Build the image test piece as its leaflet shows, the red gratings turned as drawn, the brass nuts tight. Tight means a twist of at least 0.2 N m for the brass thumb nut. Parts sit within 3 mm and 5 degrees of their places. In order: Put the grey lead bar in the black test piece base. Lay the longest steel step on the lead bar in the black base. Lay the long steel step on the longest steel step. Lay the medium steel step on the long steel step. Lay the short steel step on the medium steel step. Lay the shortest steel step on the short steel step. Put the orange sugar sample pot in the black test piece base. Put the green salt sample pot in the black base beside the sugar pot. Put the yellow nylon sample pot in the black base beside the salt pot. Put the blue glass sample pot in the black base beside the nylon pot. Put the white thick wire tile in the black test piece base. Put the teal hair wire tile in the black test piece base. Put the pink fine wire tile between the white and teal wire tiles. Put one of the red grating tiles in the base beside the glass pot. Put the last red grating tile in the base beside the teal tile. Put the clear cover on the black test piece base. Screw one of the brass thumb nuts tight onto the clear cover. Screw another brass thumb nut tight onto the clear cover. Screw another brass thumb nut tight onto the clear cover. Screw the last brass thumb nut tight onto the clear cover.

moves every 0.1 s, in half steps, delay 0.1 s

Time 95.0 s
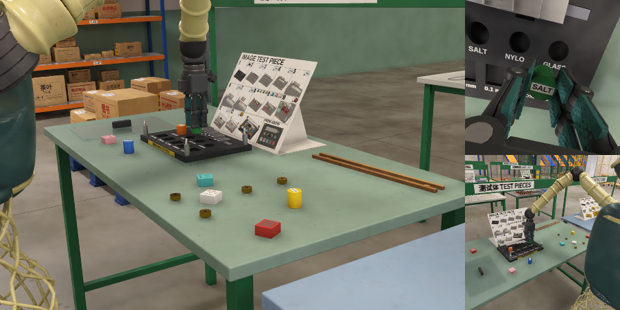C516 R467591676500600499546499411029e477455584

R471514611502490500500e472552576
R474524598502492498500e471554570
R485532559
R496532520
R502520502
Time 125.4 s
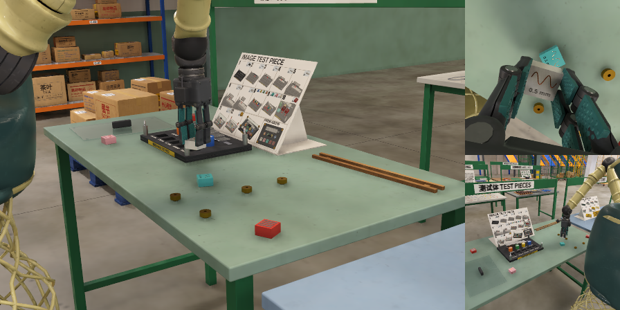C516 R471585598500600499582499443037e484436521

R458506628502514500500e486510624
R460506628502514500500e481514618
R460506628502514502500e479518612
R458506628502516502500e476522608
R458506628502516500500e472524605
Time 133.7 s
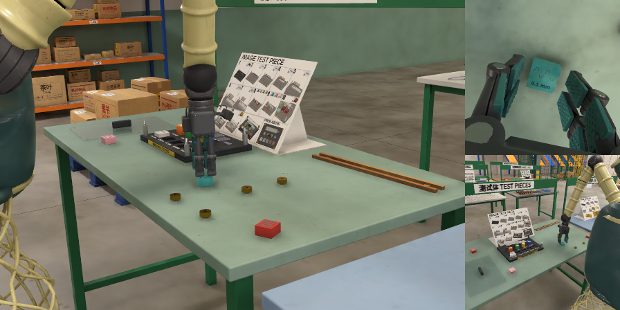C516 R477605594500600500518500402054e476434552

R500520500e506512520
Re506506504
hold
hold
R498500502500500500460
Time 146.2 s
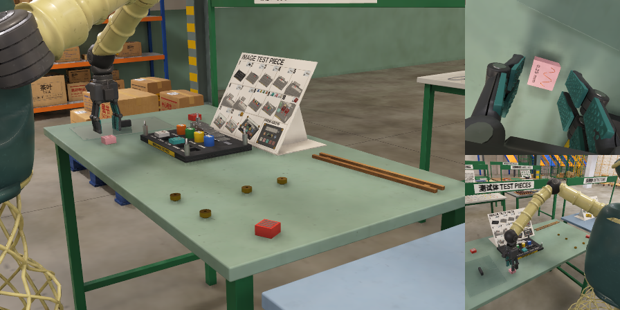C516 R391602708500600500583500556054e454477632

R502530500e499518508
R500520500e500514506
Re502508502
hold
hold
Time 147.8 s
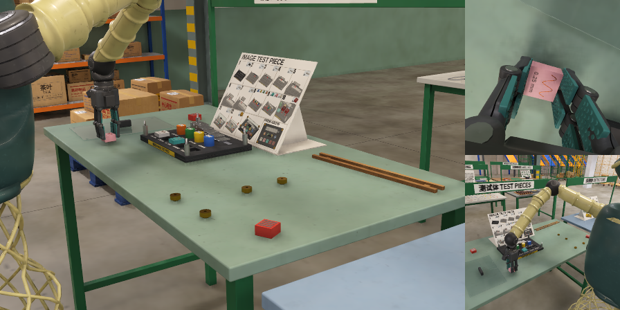C516 R392606709500600500583500556037e454478633

R500460498e507482487
R498486500e502496496
R498500502
hold
R500496498
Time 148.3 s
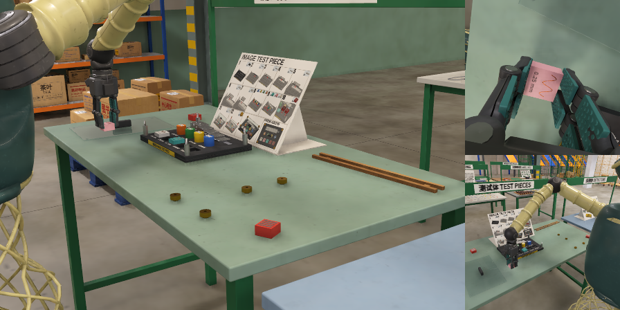C516 R392597709500600500583500556037e455474631

R504480498
R514464497
R545452490e533474465
R583452479500502500500e558476447
R610476473500504500500e570488440
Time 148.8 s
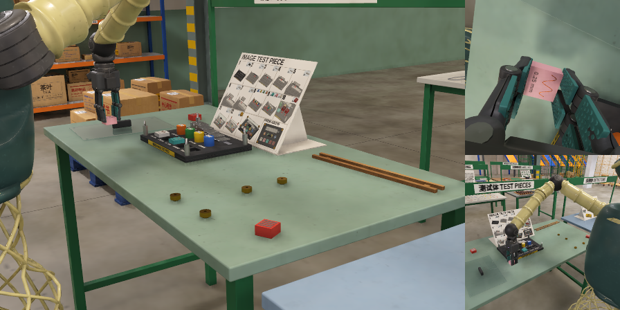C516 R396591707500600500583500556037e458470627

R622506470498504500500e570504444
R626522472498504500500e570512444
R624524472500504498500e566514445
R616532473500504498500e558520451
R602542476500504498500e549528462
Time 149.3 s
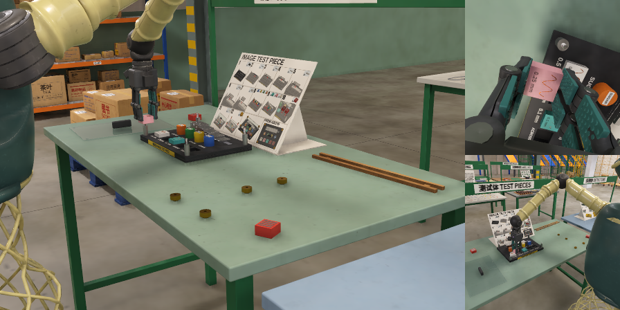C516 R429591700500600500584500553037e478470610

R561546485
R522540494
R502522500
hold
hold
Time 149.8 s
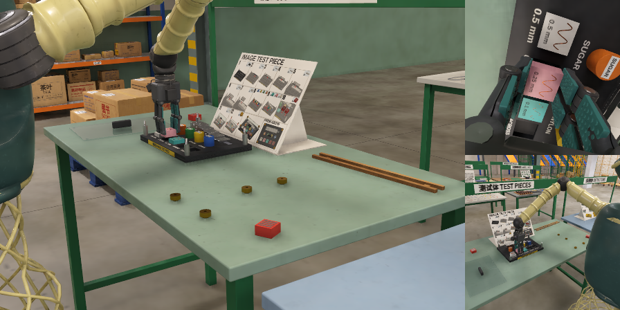C516 R444601696500600500585500552037e485476606

hold
R502504502
R502510502500500502500
R500510500
R500508500
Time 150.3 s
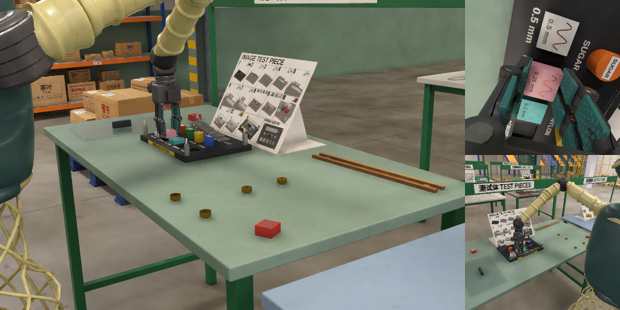C516 R444602696500600500585500552037e485477606

R500506500
R498508500
R498512500
R500514500
hold
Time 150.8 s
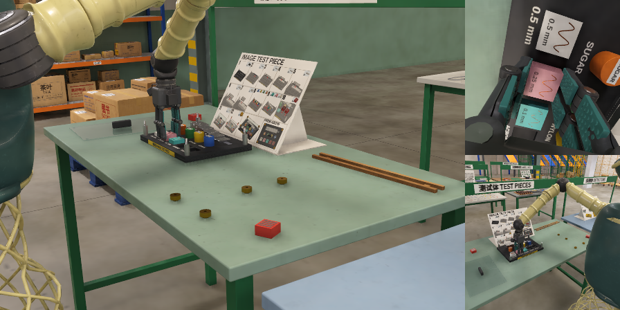C516 R444605696500600500585500552037e485479607

hold
R498500500500500500515
R498500500500500500510
hold
hold
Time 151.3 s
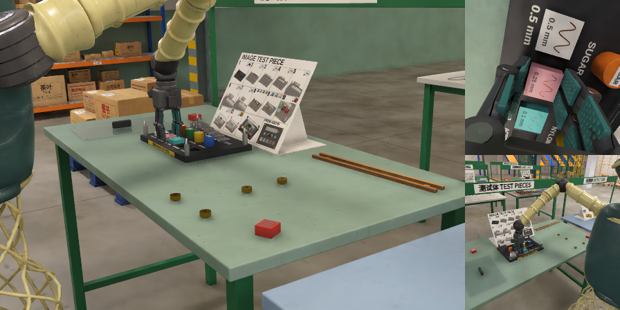C516 R444606696500600500585500552048e485479608

hold
R500500500
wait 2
R500480500
R502462494e507480481
R515454461500504500500e520468454
R530460421500510500507e532456427
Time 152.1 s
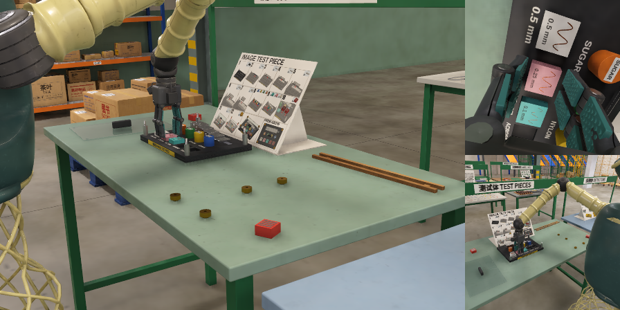C516 R444602696500600500585500552047e485477606

R540474395500514500500e539456413
R545490384498516500500e541464407
R545498380498518500500e539470403
R545498378498520500500e536472399
R547498378498522500500e534474395
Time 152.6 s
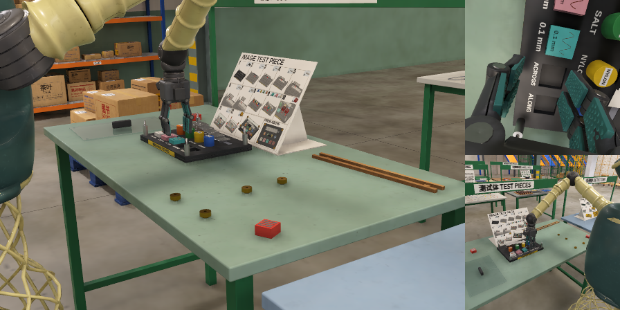C516 R454596669500600501591500540054e495466582

R547498378498522500500e530478393
R547500378498522500500e525482388
R547500378498524500500e523486384
R545498378498526500500e519492378
R544498376498526500500e514496373
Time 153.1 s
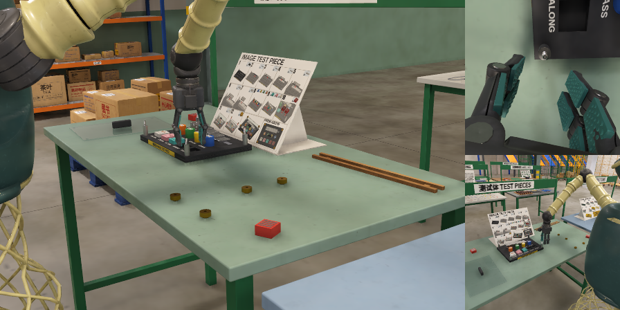C516 R467596635500600501598500520054e503460551

R546500376496526498500e512504367
R547498378496526498500e505510359
R547498378498526500500e496518352
R545498380498526500500e490524348
R540498393496524498500e485528363
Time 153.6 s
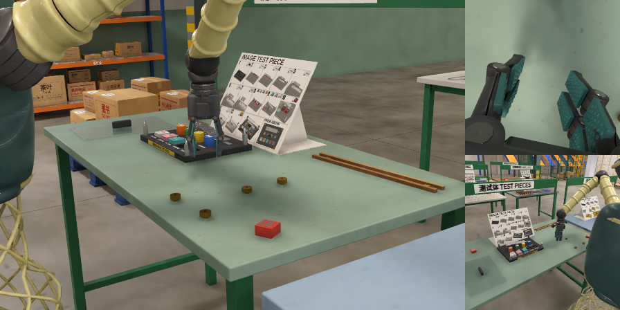C516 R478596605499600501600501498054e506463511

R533500409496520498500
R530500419498518498500
R528500422498516498500e463480433
R528500422496516498500e454434474
R528498424496516498500e446406500
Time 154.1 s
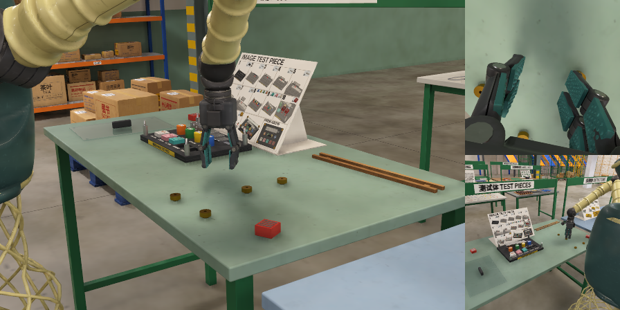C516 R488596577499600502598501478054e499468479

R531496415498516500500e435390519
R537494403498518500500e430384532
R542494390498520498500e432388549
R545496384498520498500e439402561
R547496380498520498500e448424556
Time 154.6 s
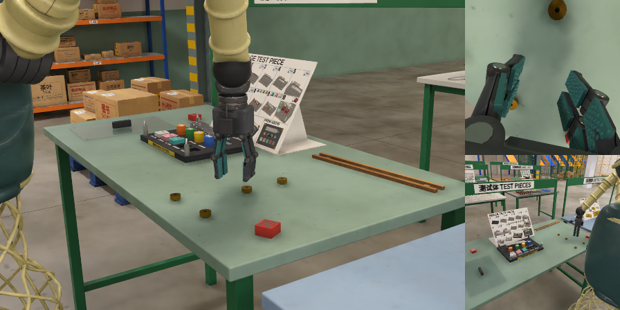C516 R498596552499600501592501462054e482440484

R545496380498520500500e461448543
R545500382498518500500e478470528
R543508386498514498500e491488513
R533518413498510498500e509500517
R516530455e527510534
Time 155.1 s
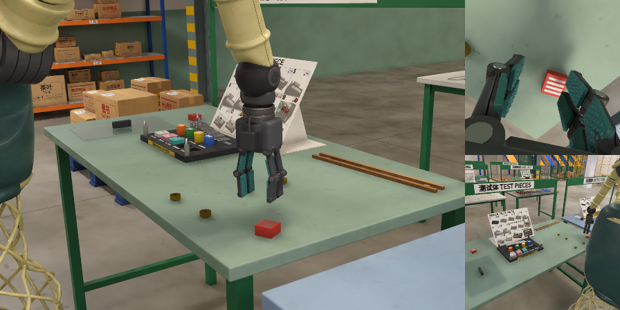C516 R510596519500600501584501446054e472428491

R503528488e529512540
R498514500
R498502500498500500500
hold
hold
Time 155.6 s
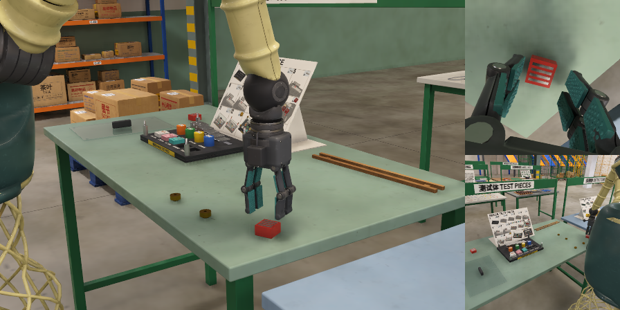C516 R513601513500600500583500445054e477430496

hold
hold
R498498504
hold
hold
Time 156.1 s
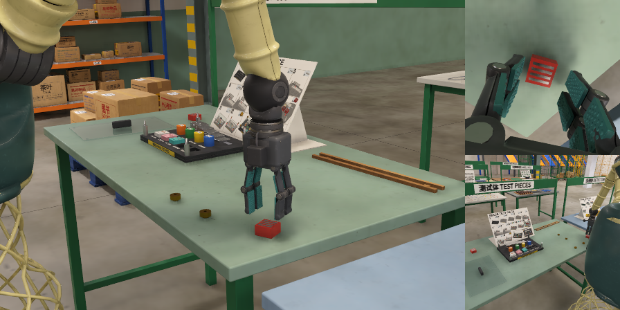C516 R513601513500600500583500445054e477430496

hold
hold
R498506500
R498516500
R498528502500498500500
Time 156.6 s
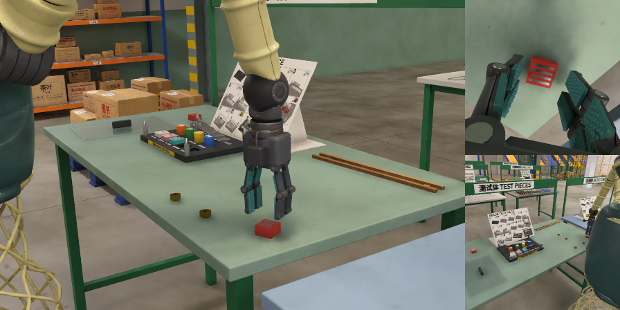C516 R512602514500600500583500445054e477430497

R498536502
R498530500
R498518500
R498508500
hold
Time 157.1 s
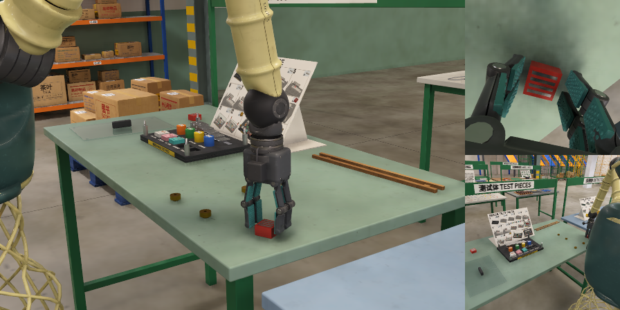C516 R512609514500600500584500445054e484435501

hold
R498498502500500500460
R498498502500500500460
R498498500500500500460
R498500500500500500490
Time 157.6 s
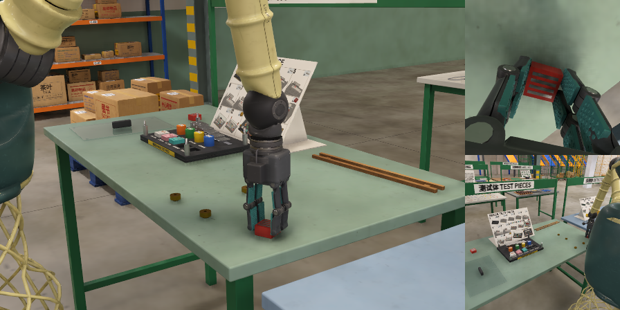C516 R512610514500600500584500445037e484435501

R500500500500500500490
R500500500500500500490
R498498500
R498486500
R500470500
R498450500
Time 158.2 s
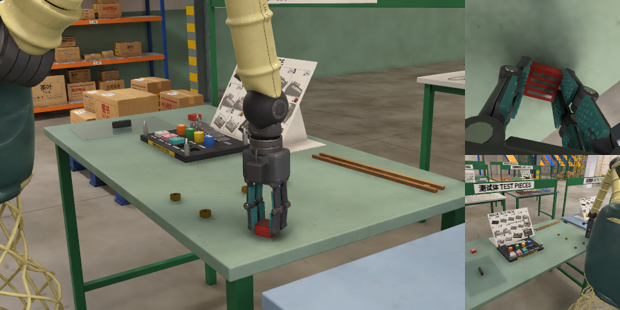C516 R512609514500600500584500445037e483435500

R498438502
R498458502
R498486500
hold
R502502500
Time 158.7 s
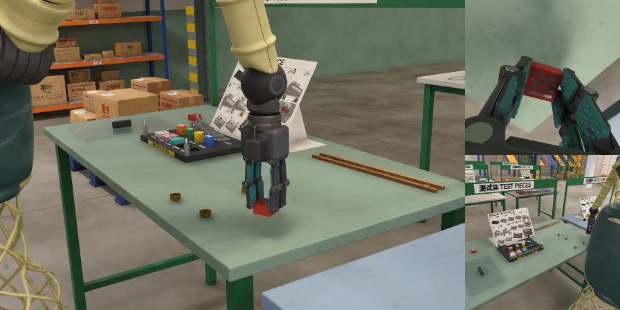C516 R512598514500600500584500445037e474428495

hold
hold
R498496500
hold
hold
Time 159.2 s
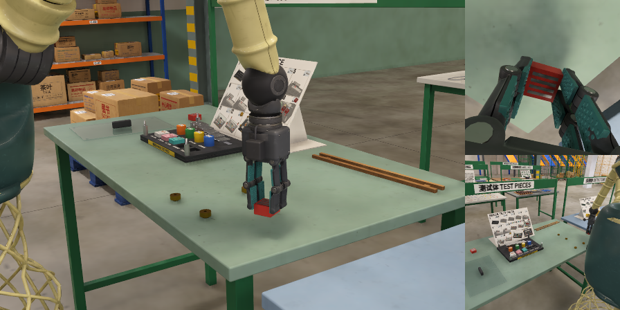C516 R512598514500600500584500445037e474428495

R498498500
hold
hold
R495488512500496500500e494486527
R488476531500494500500e487474545
R477472570500490500500e487472561
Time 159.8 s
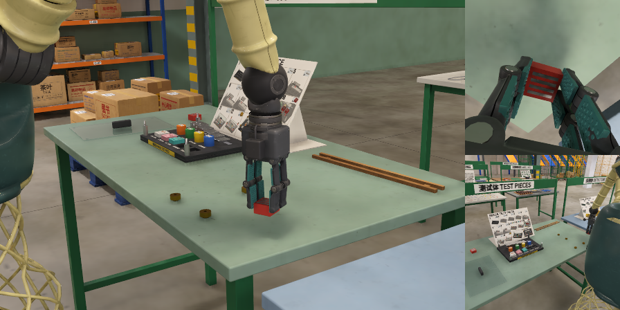C516 R512597514500600501584501446037e474426497

R466474603500484500500e490474575
R461482619500478500500e495480587
R460488624500476500500e497486585
R460492626502474500500
R460492626502474500500
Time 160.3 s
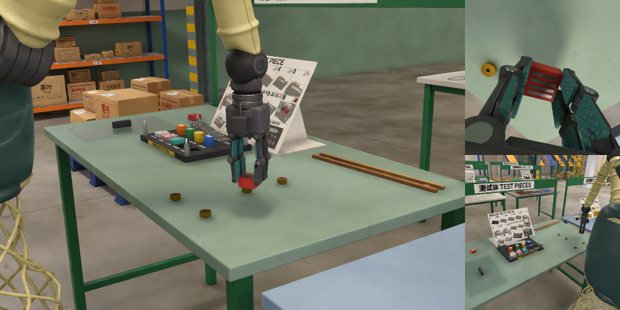C516 R503592541500600499592499461037e471420521

R458490626502472502500
R458490628502470502500
R462492625502470502500
R460492626502470502500
R460490628504468502500
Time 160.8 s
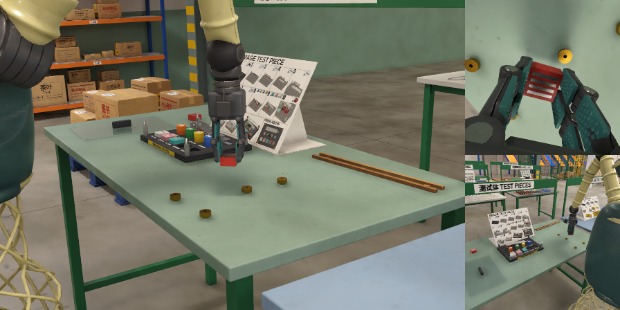C516 R492589575500600499599500486037e467418545

R460490628504468500500
R460490628502468500500
R460490628502470502500
R460490628502470502500
R462490627502470500500
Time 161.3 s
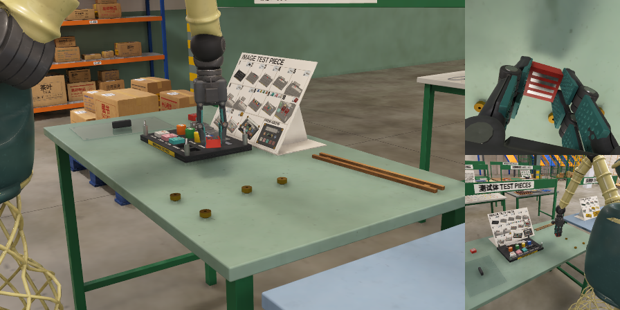C516 R481587609500600499599500516037e463420564

R462492625502472500500e502522550
R460492628502474502500e506528550
R462498625502476502500e503532560
R463512621502476500500
R468544601504480500500
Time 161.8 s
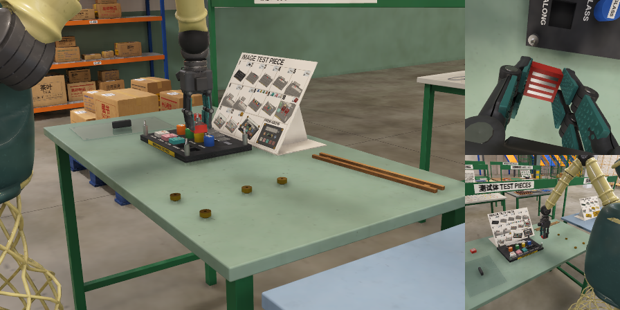C516 R471585643500600499591501541037e462427580

R476572576504484502500
R489572541502490502500
R499552512502496500500
R500522500
R500504498
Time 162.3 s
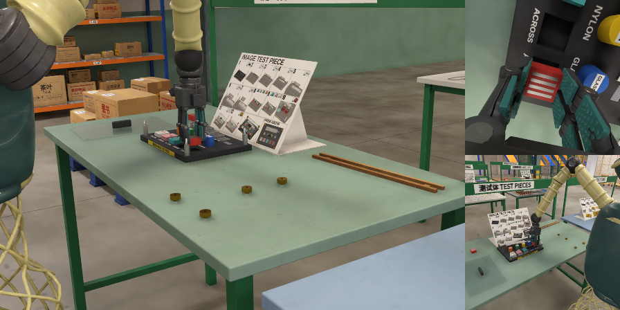C516 R466601660499600500585501552037e463440599

hold
hold
hold
hold
hold
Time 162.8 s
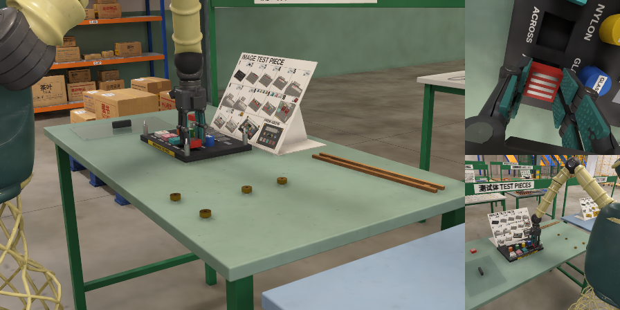C516 R466601660500600500585500552037e463440599

R502500500
hold
R500500498
hold
hold
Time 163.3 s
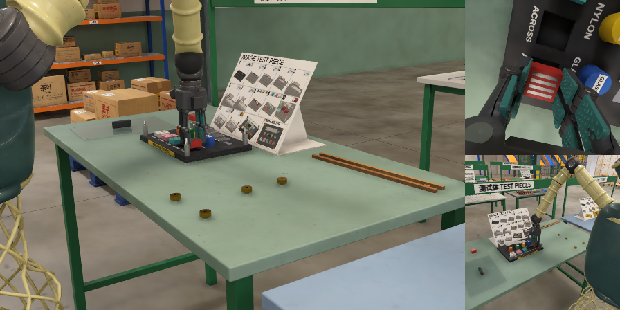C516 R466601660500600500585500552037e463440599

R496504502
R494510502
R496512502
R498508500
R500506500
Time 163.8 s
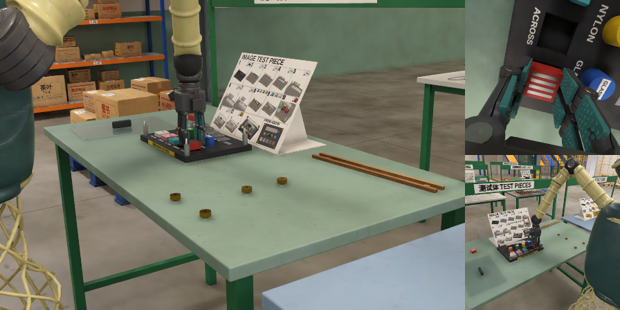C516 R465603660500600500585500552037e463442601

R500508500
R498512500
R498514500
hold
hold
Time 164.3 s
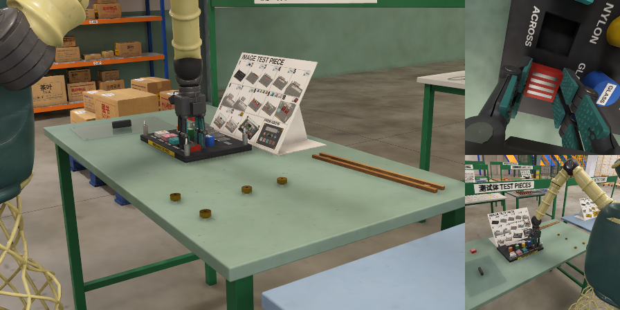C516 R465606660500600500585500552037e463443603

R500500498
hold
R498500500500500500514
R498500500500500500510
hold
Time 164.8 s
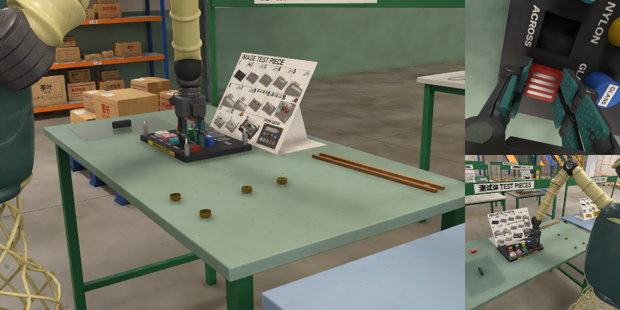C516 R465606660500600500586500552037e463443603

hold
hold
hold
R500482500
R500462500
R500436500
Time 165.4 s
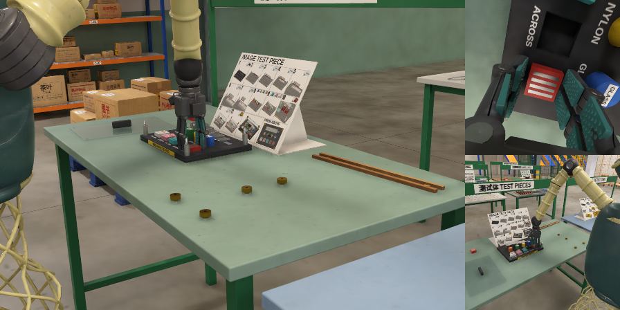C516 R465605660500600500585500552047e463443602

R498420500
R498428500
R500454498
R500480500
R500496502
